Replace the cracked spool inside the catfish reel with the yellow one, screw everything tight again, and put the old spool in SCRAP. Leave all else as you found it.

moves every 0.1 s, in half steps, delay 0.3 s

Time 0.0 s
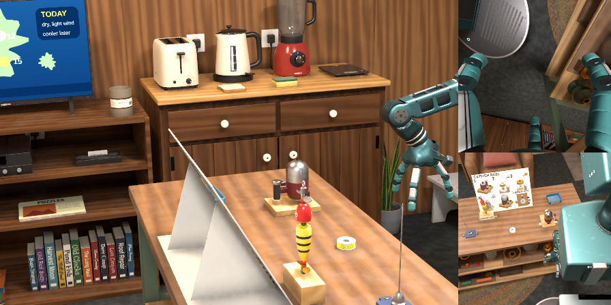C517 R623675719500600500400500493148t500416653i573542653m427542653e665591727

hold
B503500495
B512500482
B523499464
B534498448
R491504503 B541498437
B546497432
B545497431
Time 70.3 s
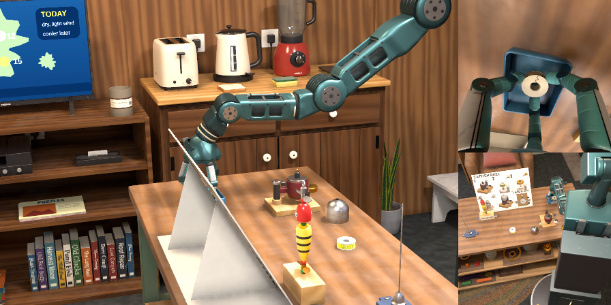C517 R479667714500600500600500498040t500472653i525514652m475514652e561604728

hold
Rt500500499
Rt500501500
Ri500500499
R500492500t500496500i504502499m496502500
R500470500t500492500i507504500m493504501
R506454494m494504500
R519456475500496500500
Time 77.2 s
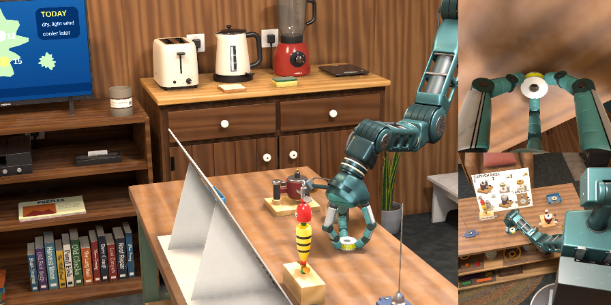C517 R562670638500600500583500555036t500474652i522513652m476514652e618619698

R500498500
R500492500e500494500
R500482500e500482500
R500470500e500470500
R500460500e500460500
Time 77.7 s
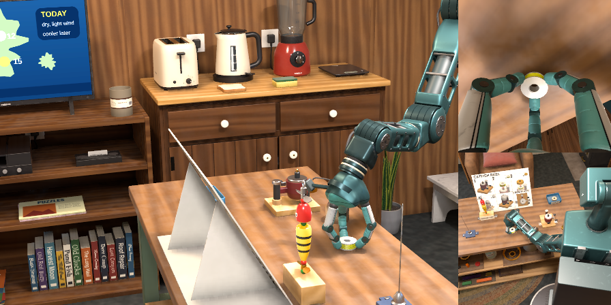C517 R562670638500600500583500555036t500474652i522513652m476514652e618619698

R500450500e500456500
R500444500e500454498
R500450502e500456498
R500454500e500456500
R500458500e500456500
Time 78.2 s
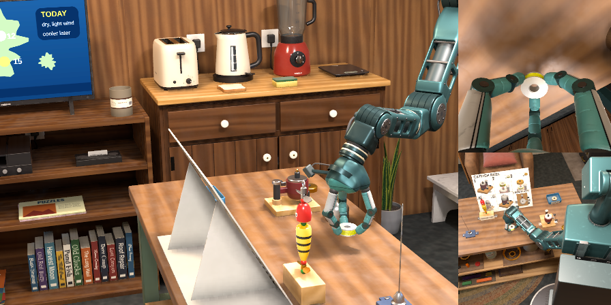C517 R562660638500600500583500555036t500474652i522513652m476514652e618612698

R500456500e500456498
R500458500e500456500
R500458500e500456500
R500458500e500456500
R500456500e500456500
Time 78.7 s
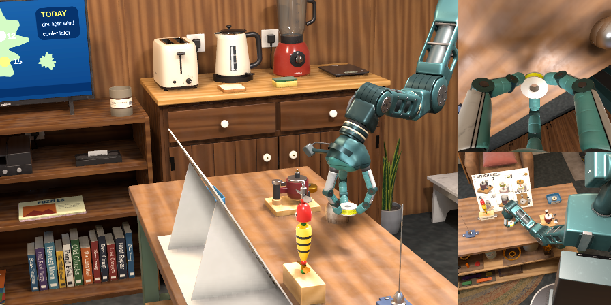C517 R562648638500600500583500555036t500474652i522513652m476514652e618600698

R500454500e500456500
R500456500e500456500
R500456502e500456500
R500456502e500456500
R500456500e500456500
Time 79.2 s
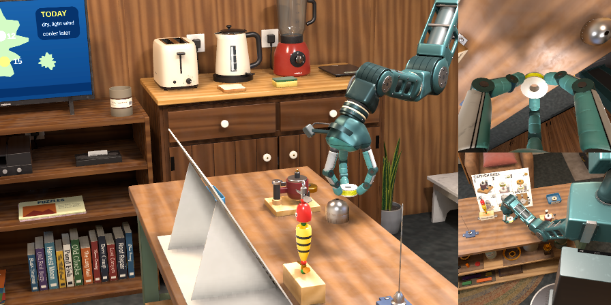C517 R562638638500600500583500555036t500474652i522513652m476514652e618589698

R500462500e500456500
R500472500e502460500
R500484500e502476500
hold
hold
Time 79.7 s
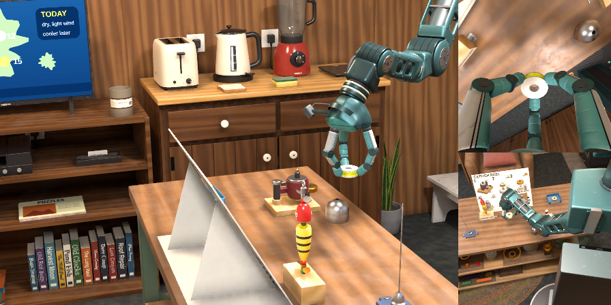C517 R562626638500600500583500555036t500474652i522513652m476514652e618577698

R500498500
hold
hold
R495496522500506500500
R485496545502512500500
R474504577502520500500
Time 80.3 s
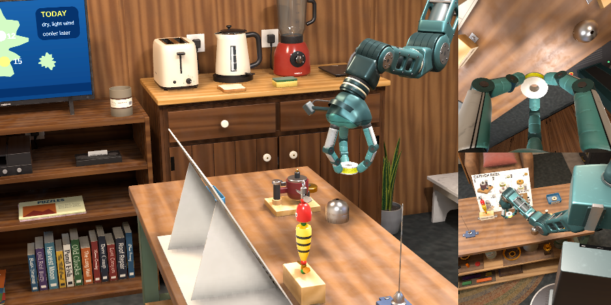C517 R562625638500600500583500555036t500474652i522513652m476514652e618575698

R465514596500524500500
R462522610500528500500
R462524612500528500500
R462526614500530500500
R462528614500530500500
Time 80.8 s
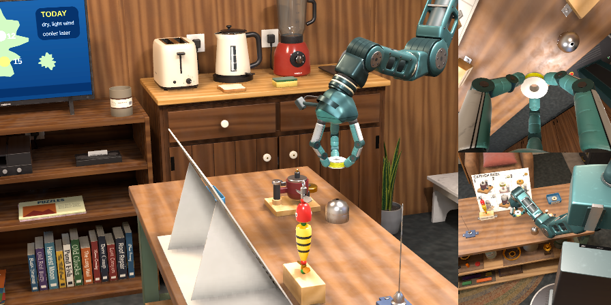C517 R556627654500600500591500542036t500474652i522513652m476514652e619579706

R462530612502532500500
R462532610502532500500
R464532606502530500500
R467534596500528502500
R476532573502522502500
